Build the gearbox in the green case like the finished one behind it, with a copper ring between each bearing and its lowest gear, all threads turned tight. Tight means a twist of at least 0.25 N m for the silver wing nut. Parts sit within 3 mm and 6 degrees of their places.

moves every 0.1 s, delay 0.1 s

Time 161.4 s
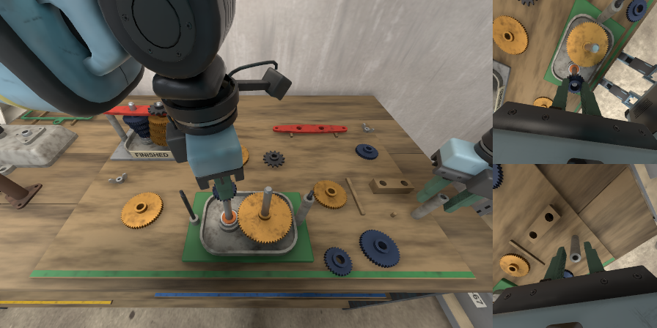C549 R595585294500600500586500450034e644539236 L492563290506600502526500403023e413522289 E500549

hold
hold
hold
hold
L500506500
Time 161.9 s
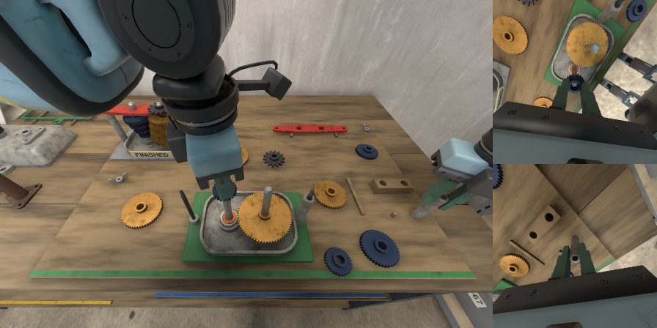C549 R595585294500600500586500450016e644539236 L492563290506600502526500403023e413522289 E500549

L500513500
L500521500
L500528500
L500532500
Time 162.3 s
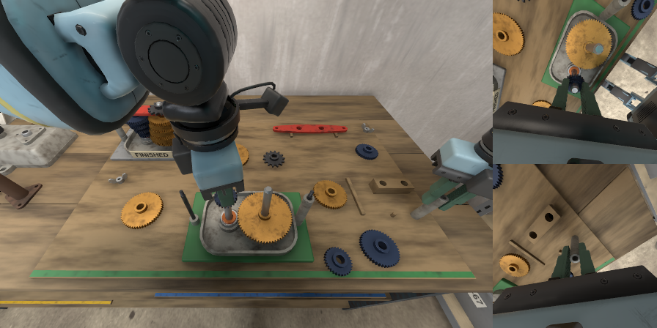C549 R595585294500600500586500450016e644539237 L492570290506600502526500403023e413525290 E500549

L500531500
L500525500e497510501
L500518499
L500512499
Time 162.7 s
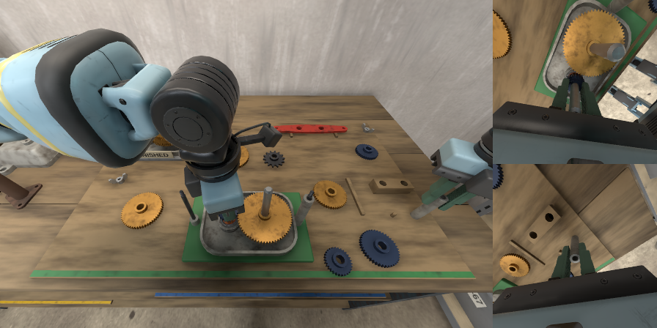C549 R595586295500600500586500450016e644539237 L492583290506600502526500403023e413533291 E500549

L500509500
hold
L500501500
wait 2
R500494500 L500501500500500500511
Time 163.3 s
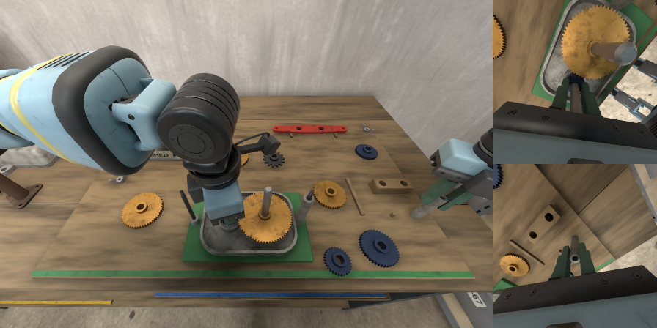C549 R595586295500600500586500450016e644539237 L492586290506600502526500403023e412534291 E500549

R500486500 L500499500
R499476500 L500497500
R498467500 L500491500
R491456500 L499478500500498500500
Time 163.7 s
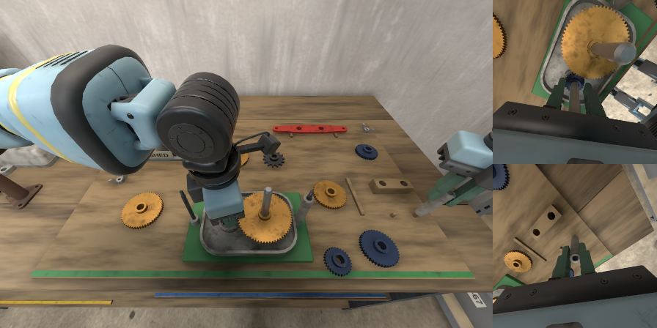C549 R594580294500600500586500450016e643538237 L492586290506600502526500403034e412534291 E500549

R482451500e490478519 L499465500500496500500
R468457499 L500451501500494500500
R456466498 L498443502500493501500e503467493
R448478498 L489444509499488501500e496467489
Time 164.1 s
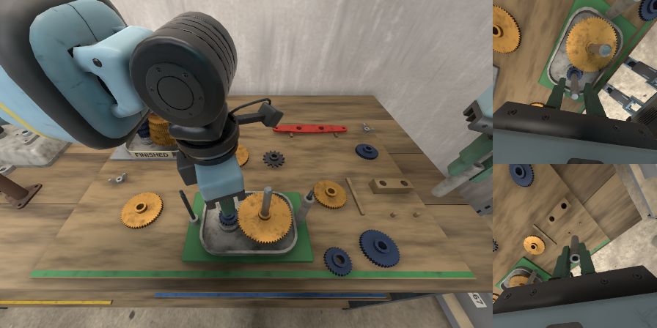C549 R586560294500600500586500450016e639529245 L492570290506600502531500405034e413526290 E500549

R444487498500500500500 L478454517499483501500
R442492498e469477535 L464475527500478501500
R441493498e466477533 L455497535500476502500
R441493498e461479533 L450508538499475502500
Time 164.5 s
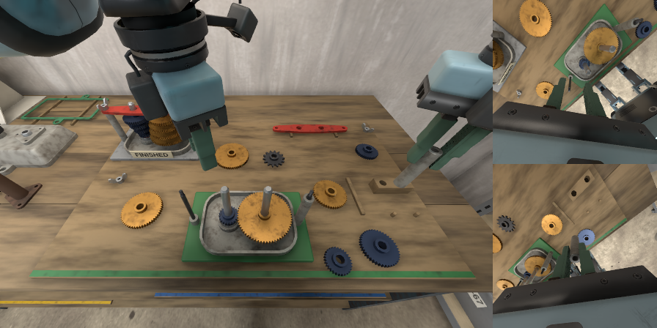C549 R562553294500600500587500450016e627519260 L482551297504600503553500415034e407516285 E500549

R441494498e457480531 L450510538499474501500
R441494497e453480528 L450509538499475501500
R442494498e452482524 L452510537499476501500
R443493498e450484521 L454512536500476501500
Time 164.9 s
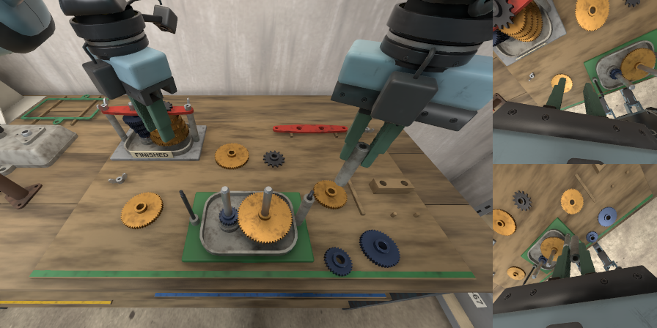C549 R536550293501600500586499450016e608509274 L460555314502600501581499442034e394521279 E500549

R443493498e448485517 L457515533500477501500
R442493498e446486513 L470516522499483501500
R441494498e443489510 L485516511500491501500
R442494498e445493507 L496510504501497500500
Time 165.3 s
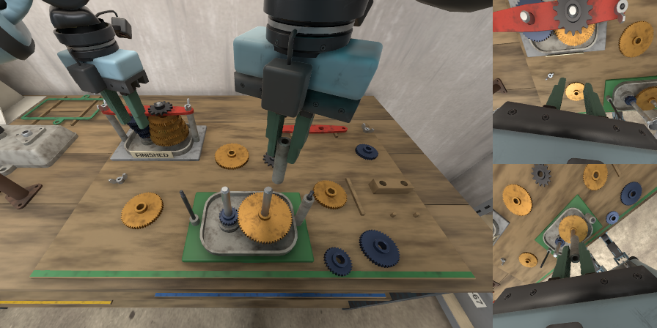C549 R510547292500600500586500450016e585503282 L442561327500600499596499471034e388525276 E500549

R442495497e444495503 L500504501500499500500
R445500498e446498500
R450506498e452501498
R467511499
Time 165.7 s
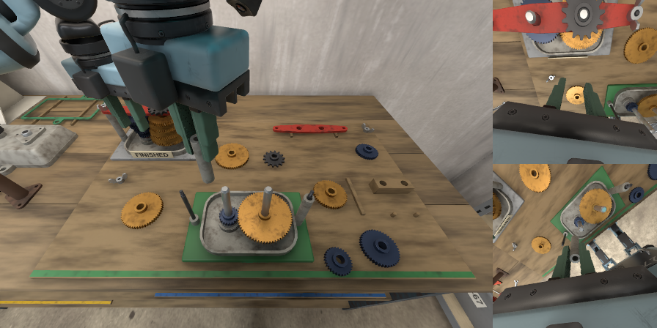C549 R485545291500600500586500450016e560500284 L441564328500600500597500474034e387526276 E500549

R484513500
R496509501
hold
hold
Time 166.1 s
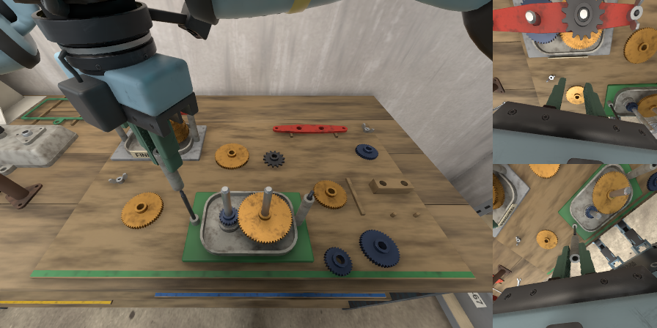C549 R475550291500600500586500450016e551502284 L441564328500600500597500474034e387526276 E500549

hold
R501501501499500500500
R501504502498500501500
R500507501
R500509500
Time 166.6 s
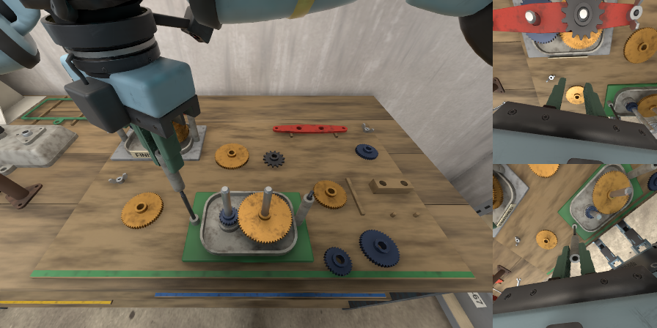C549 R475551291499600499586500450016e551503284 L441564328500600500597500474034e387526276 E500549

R500510500
R500512500
R500512500
R500510500
